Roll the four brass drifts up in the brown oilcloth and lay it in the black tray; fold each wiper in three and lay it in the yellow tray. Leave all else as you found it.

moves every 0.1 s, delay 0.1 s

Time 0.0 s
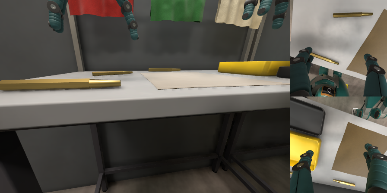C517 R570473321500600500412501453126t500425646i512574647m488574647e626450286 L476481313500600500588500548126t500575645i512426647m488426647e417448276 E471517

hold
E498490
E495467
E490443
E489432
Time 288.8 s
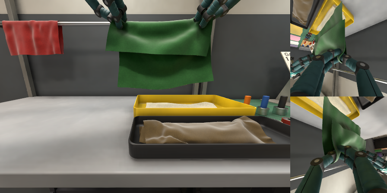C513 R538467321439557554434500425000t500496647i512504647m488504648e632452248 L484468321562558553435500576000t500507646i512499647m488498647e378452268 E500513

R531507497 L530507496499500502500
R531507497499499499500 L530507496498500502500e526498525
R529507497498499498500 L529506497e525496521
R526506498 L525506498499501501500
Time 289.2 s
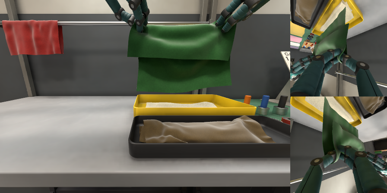C512 R553467320440560553434500425000t500496647i512504647m488504648e636443233 L499468321561561551436500577000t500507646i512499647m488498647e390450282 E500513

R522504499 L521504498
R516504499499500499500 L515504499
R510502500 L510503500
hold
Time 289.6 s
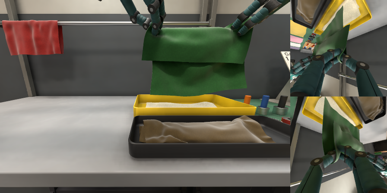C512 R561469319440561552434500425000t500496647i512504647m488504648e635439225 L507469320561561550437500577000t500507646i512499647m488498647e398450288 E500513

R501501500
hold
hold
hold
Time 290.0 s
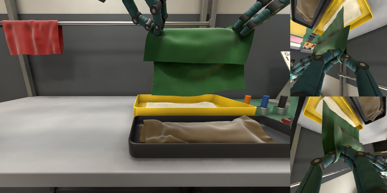C512 R562469319440561552434500425000t500496647i512504647m488504648e635439225 L508470320561561550437500577000t500507646i512499647m488498647e400450289 E500513

L500500499499500501500
hold
L500500500
R500503499 L500503500
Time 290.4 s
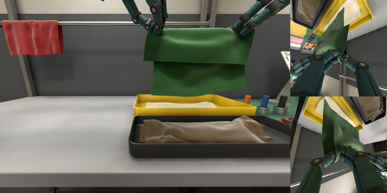C512 R562469319440561552434500425000t500496647i512504647m488504648e635439225 L508470320561562550437500577000t500507646i512499647m488498647e400449289 E500513

R499507499 L499507500
R499512499 L499512500
R499516499 L499516500
R500517499501500501500 L499517499
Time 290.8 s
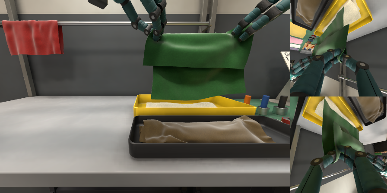C512 R562474319440561552434500425000t500496647i512504647m488504648e635439224 L508474320561562550437500577000t500507646i512499647m488498647e399452289 E500513

R499517499 L499517499
R499517500 L499516500
R499517500 L499517501
R500517500 L500516503e498508500
